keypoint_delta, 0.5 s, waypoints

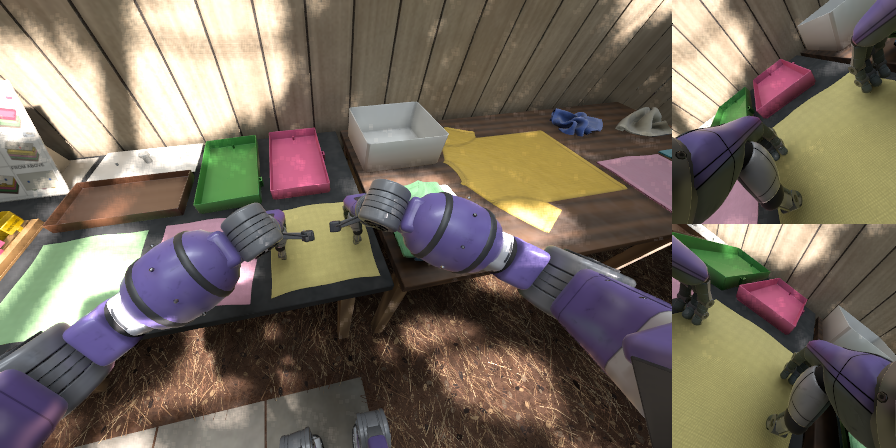R 43 457 353, 0 100 2, -20 -2 98, 55, tips 15 12 124, 21 82 126, 4 82 125, -13 83 122. L -134 465 313, -1 100 2, 20 2 -98, 55, tips 15 -12 124, 21 -82 126, 4 -82 125, -12 -83 122. Base. Camera 482, 0 78 63, 100 0 0

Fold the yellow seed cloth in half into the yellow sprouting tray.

R500509500501500495499500504t500500500i500500500m500500501r500500501 L500501500501499496499499504t500500500i500500500m500501500
